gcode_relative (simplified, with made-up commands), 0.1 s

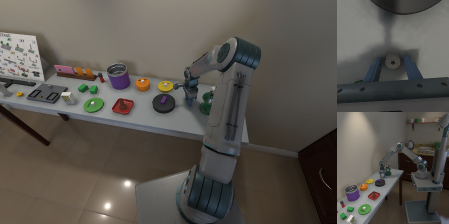R 593 -161 815, 1 -2 -100, 100 1 1, 46. Base. Head -15 51. Camera -3 130 1515, 61 -16 -78, -26 -97 0

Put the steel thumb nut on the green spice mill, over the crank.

G91 G1 X-0.1 Y-0.1 Z-0.3 A0.0 B0.0 C0.0 S5.6
